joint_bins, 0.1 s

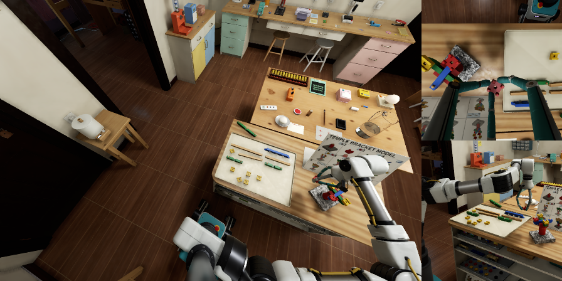R joints 119 62 -108 95 102 -90 -35, 610 -418 174, 0 4 -100, 39 92 3, 23, tips 0 -10 198, 19 11 199, -20 11 199. Torso joints 259. Base. Camera 138 23 1005, 41 25 -88, 50 -87 -1

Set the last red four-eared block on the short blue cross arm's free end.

126 128 130 114 126 126 121 12 128 128 128 128 128 128 128 128 128 128 128 128 128
